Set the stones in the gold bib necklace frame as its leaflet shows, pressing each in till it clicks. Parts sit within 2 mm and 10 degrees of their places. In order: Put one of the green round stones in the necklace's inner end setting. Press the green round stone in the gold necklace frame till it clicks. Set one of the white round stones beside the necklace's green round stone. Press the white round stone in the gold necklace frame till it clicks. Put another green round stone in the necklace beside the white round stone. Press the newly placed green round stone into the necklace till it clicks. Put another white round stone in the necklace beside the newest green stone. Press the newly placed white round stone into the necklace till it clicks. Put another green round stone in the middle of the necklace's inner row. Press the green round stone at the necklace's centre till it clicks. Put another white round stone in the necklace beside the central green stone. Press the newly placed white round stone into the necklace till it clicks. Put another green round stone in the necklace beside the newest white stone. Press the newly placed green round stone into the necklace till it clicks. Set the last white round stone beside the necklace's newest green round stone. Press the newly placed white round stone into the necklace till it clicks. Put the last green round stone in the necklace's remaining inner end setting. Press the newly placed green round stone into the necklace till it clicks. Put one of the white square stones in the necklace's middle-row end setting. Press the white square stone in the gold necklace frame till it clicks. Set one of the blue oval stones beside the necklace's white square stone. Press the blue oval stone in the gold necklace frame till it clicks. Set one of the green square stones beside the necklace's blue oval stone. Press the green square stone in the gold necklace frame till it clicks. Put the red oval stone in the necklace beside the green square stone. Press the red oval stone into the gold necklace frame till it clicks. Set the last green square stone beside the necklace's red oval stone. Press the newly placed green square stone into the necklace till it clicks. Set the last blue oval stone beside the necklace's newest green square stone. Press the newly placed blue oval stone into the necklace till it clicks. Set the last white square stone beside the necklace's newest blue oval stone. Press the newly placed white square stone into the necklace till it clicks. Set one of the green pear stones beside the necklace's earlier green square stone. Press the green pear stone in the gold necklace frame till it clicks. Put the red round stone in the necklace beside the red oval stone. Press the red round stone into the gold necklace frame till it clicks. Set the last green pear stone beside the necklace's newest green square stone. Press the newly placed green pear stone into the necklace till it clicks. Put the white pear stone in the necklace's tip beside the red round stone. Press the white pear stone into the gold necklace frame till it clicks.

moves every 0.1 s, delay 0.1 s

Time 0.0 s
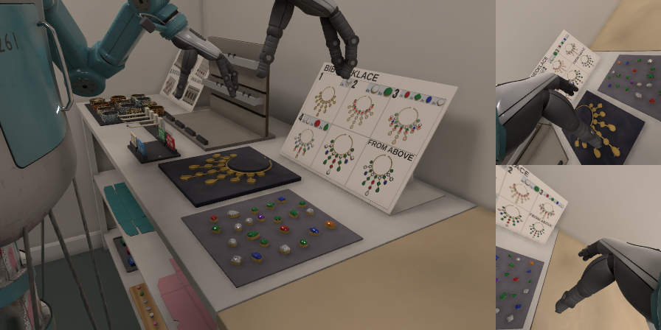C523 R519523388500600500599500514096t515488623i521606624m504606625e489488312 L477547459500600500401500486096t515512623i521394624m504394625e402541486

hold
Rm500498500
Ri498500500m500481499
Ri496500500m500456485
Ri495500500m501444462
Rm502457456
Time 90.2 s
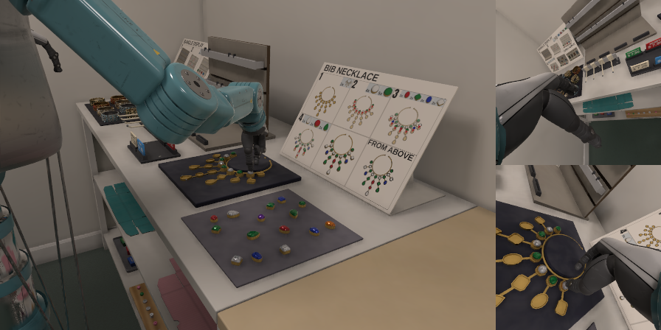C523 R504598480500600500535500594014t515526624i515567625m506543574e474537390 L349547533500600500449500414096t515512623i521394624m504394625e282541491

R509485487
R517483475
R522487467
R523493465
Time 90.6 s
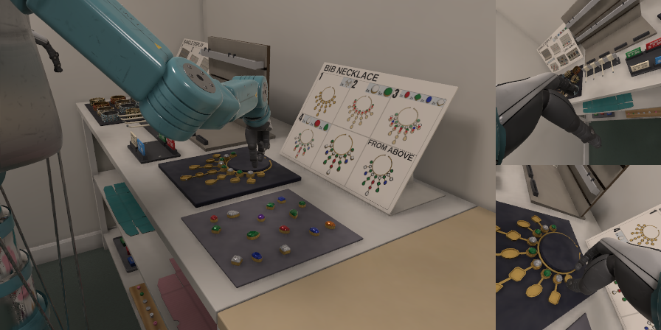C523 R507593474500600500535500594013t515527624i515567625m506543574e476533384 L350547533500600500449500414096t515512623i521394624m504394625e282541491

R524498464500499500500
R525500464
R525503463
R524505464
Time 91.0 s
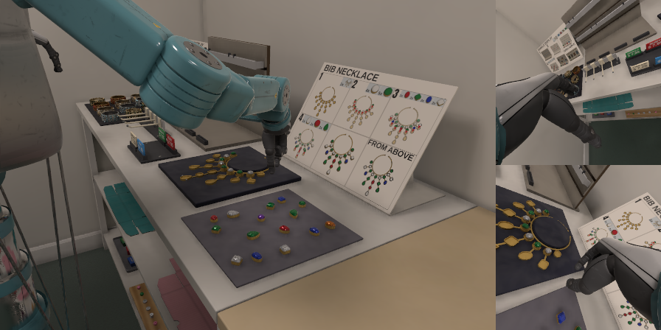C523 R517591459500600500535500594013t515527624i515567625m506543574e480525373 L350547533500600500449500414096t515512623i521394624m504394625e282541491

R524507464
R523509466
R518510473
R512509481
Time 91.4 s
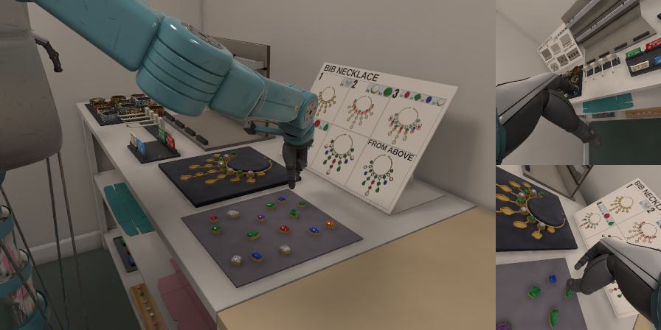C523 R527594444500600500535500594013t515527624i515567625m506543574e480520367 L350547533500600500449500414096t515512623i521394624m504394625e282541491

R506506490
R503503496
hold
hold
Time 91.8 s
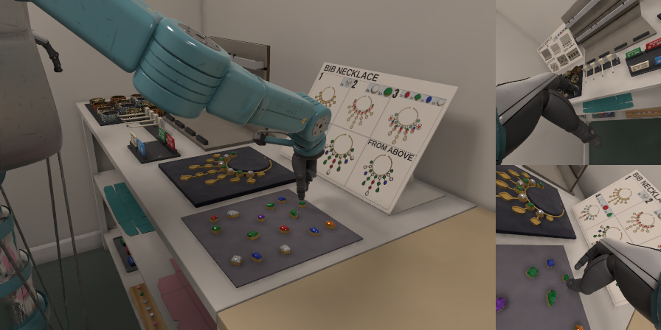C523 R531596438500600500535500594013t515527624i515567625m506543574e480520367 L350547533500600500449500414096t515512623i521394624m504394625e282541491

hold
hold
R499510501
R499518501
R499518500
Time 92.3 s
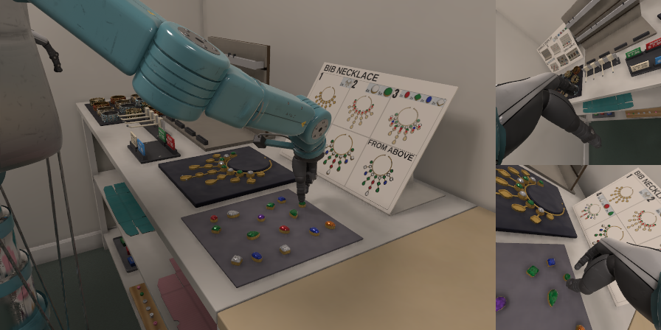C523 R530599439500600500535500594013t515527624i515567625m506543574e480522367 L350547533500600500449500414096t515512623i521394624m504394625e282541491

R501511500
R500506500
hold
hold
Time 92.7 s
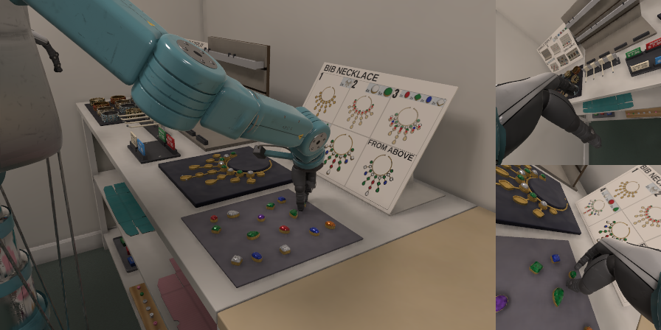C523 R530603439500600500535500594013t515527624i515567625m506543574e478525370 L350547533500600500449500414096t515512623i521394624m504394625e282541491

Rt500505500i500496500
hold
hold
Rt500505500i500496500
Rt500505500i500496500
